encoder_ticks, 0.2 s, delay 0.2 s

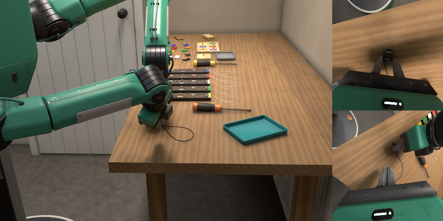R joints 73 -13 -81 61 -79 73 -124, 497 307 70, -38 47 -80, -10 83 54, 3. L joints -43 115 14 127 87 -54 65, 411 395 20, -1 -1 -100, -25 97 0, 29. Torso joints 625. Camera 1163 -373 541, -62 67 -41, 74 67 -4
2880,1900,1128,2741,1150,2876,634,3,1562,3360,2202,3488,3039,1437,2783,29,625

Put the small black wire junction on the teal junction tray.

2880,1900,1128,2741,1150,2876,634,0,1545,3365,2206,3484,3032,1447,2787,29,625
